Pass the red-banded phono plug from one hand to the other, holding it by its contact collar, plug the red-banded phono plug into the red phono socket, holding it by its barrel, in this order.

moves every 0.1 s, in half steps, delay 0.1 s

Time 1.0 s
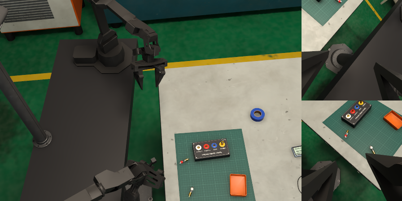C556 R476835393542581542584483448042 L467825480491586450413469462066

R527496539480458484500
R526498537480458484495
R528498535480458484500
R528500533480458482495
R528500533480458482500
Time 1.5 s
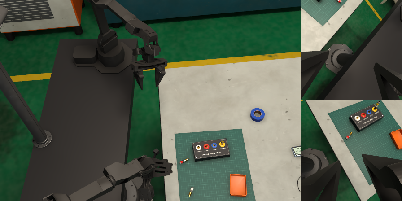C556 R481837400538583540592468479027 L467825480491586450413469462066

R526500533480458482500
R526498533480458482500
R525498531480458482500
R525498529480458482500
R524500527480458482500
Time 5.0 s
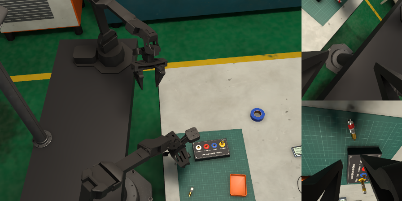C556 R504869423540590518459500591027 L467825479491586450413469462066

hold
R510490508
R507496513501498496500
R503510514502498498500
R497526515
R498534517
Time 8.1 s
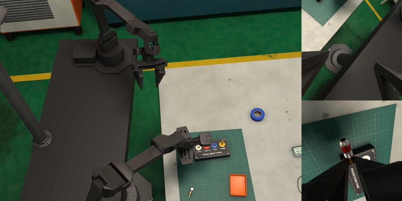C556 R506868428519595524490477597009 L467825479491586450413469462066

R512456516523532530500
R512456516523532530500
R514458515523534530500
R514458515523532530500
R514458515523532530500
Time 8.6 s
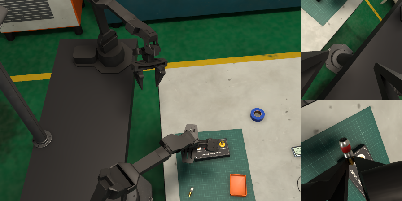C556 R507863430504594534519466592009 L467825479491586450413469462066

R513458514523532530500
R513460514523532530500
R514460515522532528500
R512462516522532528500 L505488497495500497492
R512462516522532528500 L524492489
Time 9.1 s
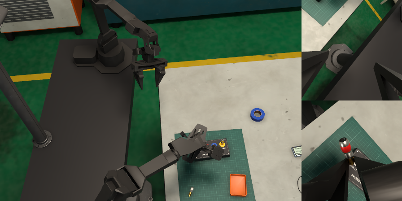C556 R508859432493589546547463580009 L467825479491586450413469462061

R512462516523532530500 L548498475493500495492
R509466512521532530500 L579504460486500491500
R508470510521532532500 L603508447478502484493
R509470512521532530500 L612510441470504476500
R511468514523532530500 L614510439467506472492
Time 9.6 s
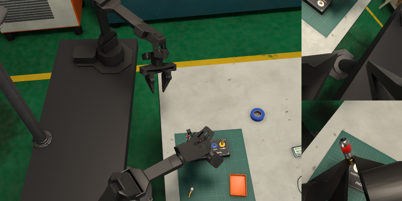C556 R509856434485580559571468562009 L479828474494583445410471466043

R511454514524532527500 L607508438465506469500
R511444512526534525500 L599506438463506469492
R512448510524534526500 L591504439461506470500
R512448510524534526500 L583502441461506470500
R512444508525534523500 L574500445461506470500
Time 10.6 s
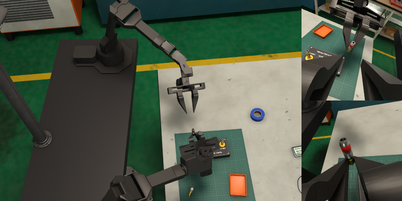C556 R511852438487556582598495519009 L508838453511551415401499487027

R507452503513514503500 L514492460
hold
hold
L504480491495500497500
hold
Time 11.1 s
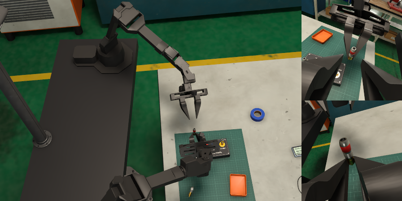C556 R512852438489552585599501512009 L510840448511548413401500487027

hold
L506482489
L506486480496500499500
L506494470
L504500460
L501502457496502499500
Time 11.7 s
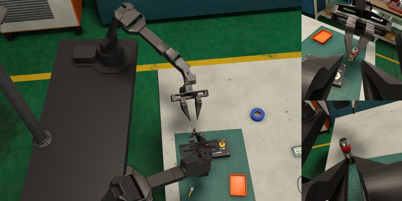C556 R512852438489552585599501512009 L510841447511548413401499487027

L503500456
L504496462496502499500
L507494466
L506490472495502497500
L505488476
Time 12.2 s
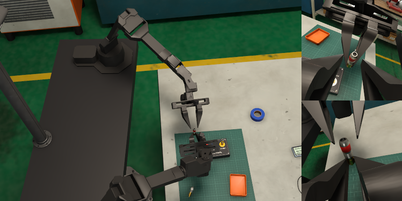C556 R512852438489552585599501512009 L510845440509548413401498488027

hold
hold
hold
hold
L503478493495500497473
hold
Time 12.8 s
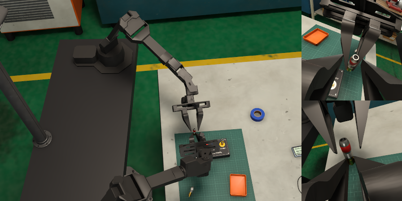C556 R512852438489552585599501512009 L511846438509548413401498489027

hold
R504452501
hold
hold
R504452501506500490514
hold
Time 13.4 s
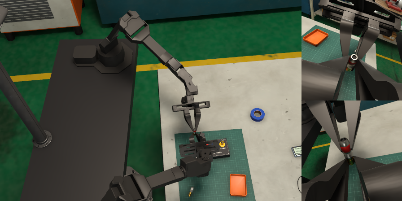C556 R512852438489552585599501512012 L510846438509547412401499490009

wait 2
R503450497
R504442481505500493500
R505434456505498493500
R512424422
R520420393 L509480494497498497500
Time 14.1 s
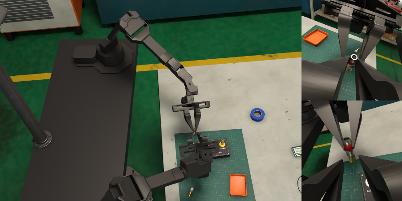C556 R512850435488552585599501513023 L511846438509547412401498489009

R525424380 L528492496501496496500
R527432380502500491520 L550506495505494493500
R525438398504500491500 L564530494512492491500
R522440424504498489540 L568548493516490488500
R515444454504498489523 L556558492514490489500
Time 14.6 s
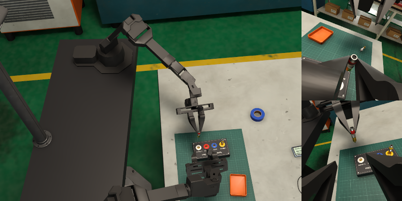C556 R517844413489552585599500513058 L516851437511552415401500487009

L537556492510492490500
L522548495
L512536499502498498500
L506518499
hold
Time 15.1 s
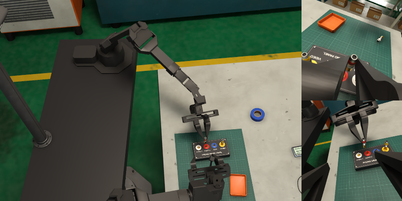C556 R519843409489552585599500513066 L522865437516558420402504483009

hold
hold
L507492503
L509496504
L507500505
L507500505497500497500
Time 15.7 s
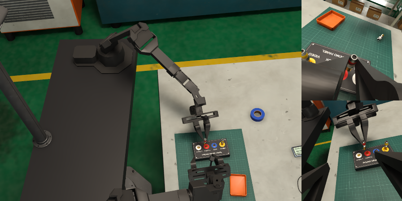C556 R519843409489552585599500513066 L522867437516558420401504484009

L511492502
L516484499495498495500
L518480498495498495500
L518476496
hold
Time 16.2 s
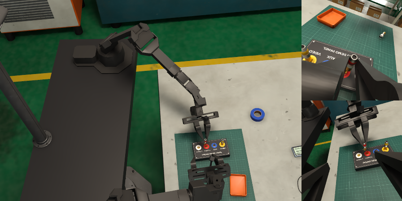C556 R519843409489552585599500513066 L522869438516558420401505484009

hold
hold
L513478495
L514480497
L514482497
L514482497
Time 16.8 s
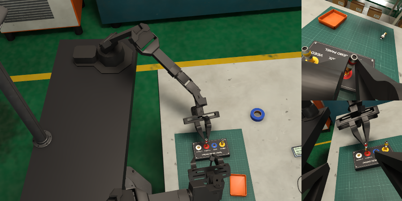C556 R519843409489552585599500513066 L523869438516557420401505484009

L513484495
L513484493
L511486494
L511484494495498497500
L511484494
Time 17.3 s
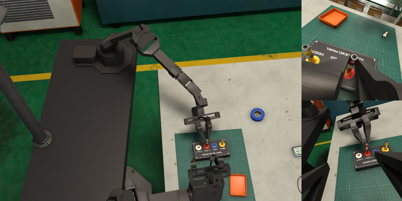C556 R519843409489552585599500513066 L524870438516557420401505484009

L511486494
hold
hold
hold
L509458496495500495500
L511436496494500491500
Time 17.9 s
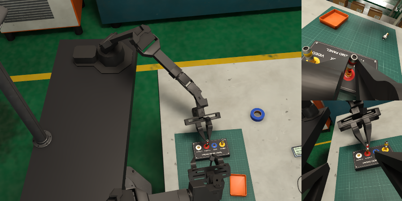C556 R519842409489552585599500513066 L524870437517556419402505483009

L510436500494498491500
L509440504496498493500
L508438509
L506440511
L507452503496498493500
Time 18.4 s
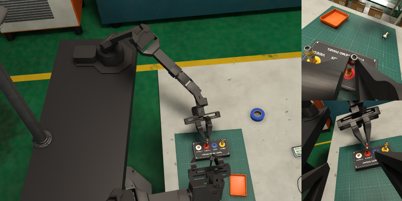C556 R519842409489552585599500513066 L524869438517558420402505483009

L505466495497500495500
L504470489
L503470487
hold
hold
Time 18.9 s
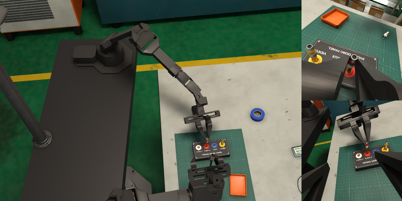C556 R519842409489552585599500513066 L524869439517558420402506483009

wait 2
L502476489
L501478487
L499480486
L499480486497502497500
L501484487
L504484489
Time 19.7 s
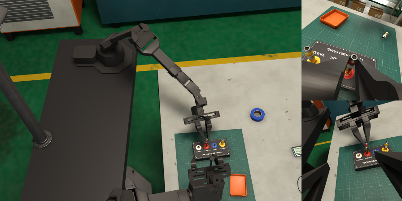C556 R519842409489552585599500513066 L523869438517558420402506483009

L504486491
L504486491
hold
L504482491
hold
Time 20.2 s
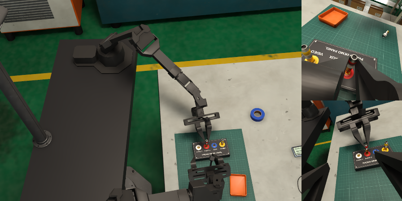C556 R519842409489552585599500513066 L523871437517558420401506484009

hold
hold
L500508500500498502500
L496534509506498507500
L492546512506498509500
L488550513508500509500
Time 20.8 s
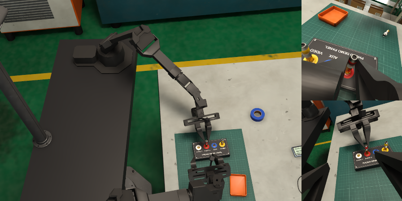C556 R519842409489552585599500513066 L523872438517558421402506484009

L486548513
L486548513
L486550513
L486552513
L486556513
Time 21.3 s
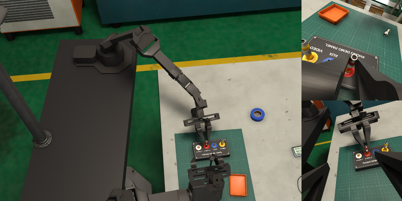C556 R519842409489552585599500513066 L523873438516558421402504483009

L486558513
hold
L486560513
hold
hold
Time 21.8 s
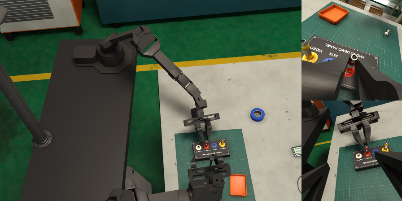C556 R519842409489552585599499513066 L523873438516558420402504483009

hold
L488556513
L492538510507502503500
L497516507504500499500
L502494502499500496500
L505474497497500495500
L507462494496500493500
L509454494
L509444492494500491500
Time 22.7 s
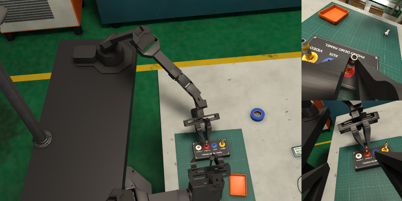C556 R519842409489552585599499513066 L523873438517558420402504483009

L510438492
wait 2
L500484502500500500500
L492526510508500507500
L486546513510500510500
L483556516512500510500
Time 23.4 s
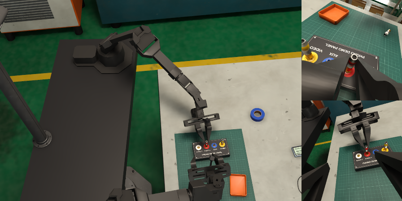C556 R519842409489552585599499513066 L523873438517558421402504482009

L483560516
L483562514
L483564514
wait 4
L483560514
L488540511507502505500
L495516505504502501500
L500492500502502498500
L505472495497502497500
L507460492495502495500
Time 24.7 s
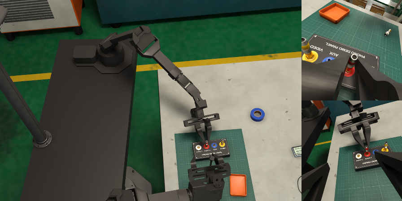C556 R519842409489552585599499513066 L523873438517559421402504482009

L509452492
L510444490492500493500
L510438490
L512438489490500492500
hold
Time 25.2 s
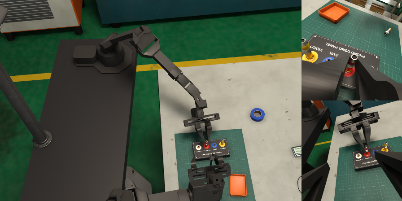C556 R519842409489552585599499513066 L523873438516560421402504483009

hold
L512438489
L510446490492498493500
L501486496500500500500
L492528502507500505500
L487544505510500506500
L485554507510502506500
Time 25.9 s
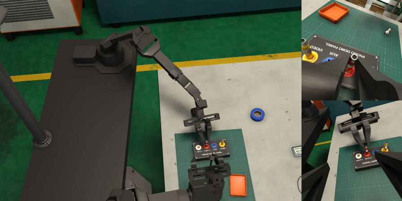C556 R519842409489552585599499513066 L523873438516560422402504482009

L483556508
L483558508511504506500
L483554508
hold
L484552510
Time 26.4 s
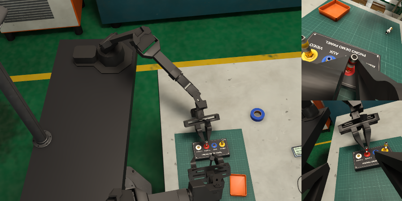C556 R519842409489552585599499513066 L523874438516561422402503482009

hold
hold
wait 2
L491530504505502503500
L496508501502502500500
L503484495500500498500
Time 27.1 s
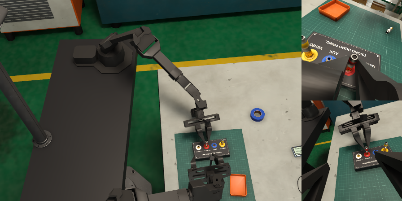C556 R519842409489552585599499513066 L523874438516561423402503482009

L509464492497500495500
L510452490
L510444490494500491500
L512438487492500491500
L514432487490500490500
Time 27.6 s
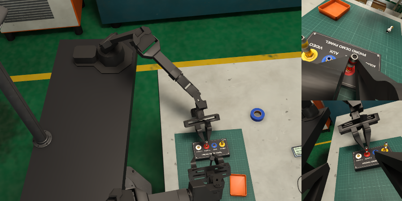C556 R519842409489552585599499513066 L524874438516562423402504482009

L514430487
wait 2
L512444489492500493500
L509458492495500495514
L509460492
L509462492
hold
L507460494
L506444507
L503422522493500495540
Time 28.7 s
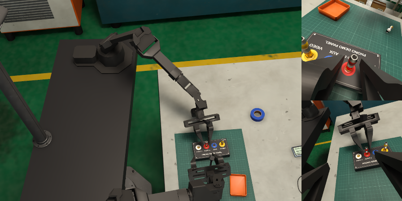C556 R519842409489552585599499513066 L524874438516562423402504483023

L499392543492500493540
L502362557492498491534
L501350559
L497356552
L494372540
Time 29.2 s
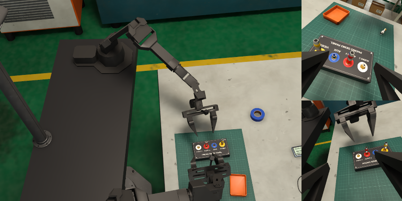C556 R519842409489552585599499513066 L522863445516562423402505483066

L494390528
L496416517
L498436511
hold
L502452502495500495500
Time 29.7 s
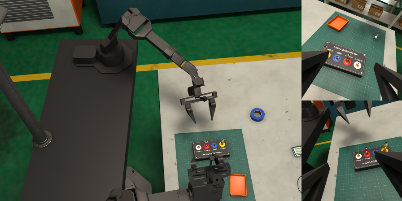C556 R519842409489552585599499513066 L521851451517562423402505482066

L502452502
hold
hold
hold
hold
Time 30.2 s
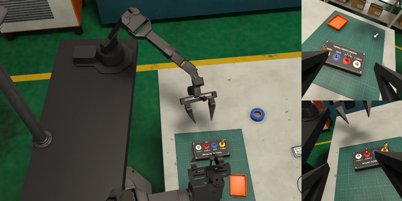C556 R519841409489552585599499513066 L521851451516562423402504483066

hold
hold
hold
hold
hold
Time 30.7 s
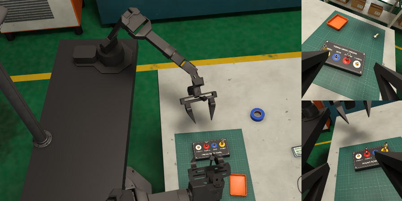C556 R519841409489552585599499513066 L521851451516562423402504483066

done
